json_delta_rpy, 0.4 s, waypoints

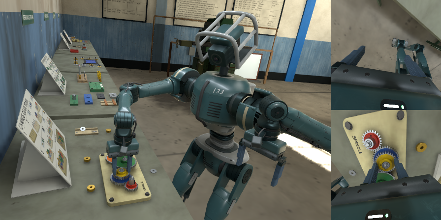R 522 -17 65, 1 0 -100, 97 -24 1, 44. L 272 373 208, -1 0 -100, 0 -100 0, 110. Base. Camera 908 662 607, -61 -72 -34, -78 61 10

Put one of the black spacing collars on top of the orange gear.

{"right": {"position": {"x": -1.9, "y": -2.4, "z": 21.4}}, "left": {"position": {"x": 0.0, "y": -0.3, "z": -0.1}}, "base": {"forward": 0.1, "left": -0.2, "turn_left": 0.0}}
